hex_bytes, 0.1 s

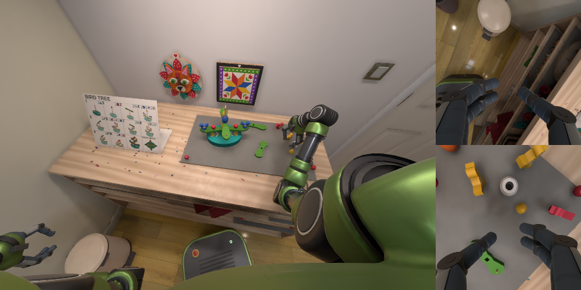R 386 617 494, 2 100 -3, 48 -3 -87, 35, tips 0 -27 146, 12 25 147, -12 26 146. L -580 597 35, -6 97 25, -24 -26 94, 28, tips 0 23 146, 12 -23 147, -12 -23 147. Base. Camera 718, 0 80 60, 100 0 0

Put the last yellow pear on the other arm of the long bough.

8348358547F380480EB958008008008008008008008008007FB8007FD800800800C5F800800800800800800800800800800800800
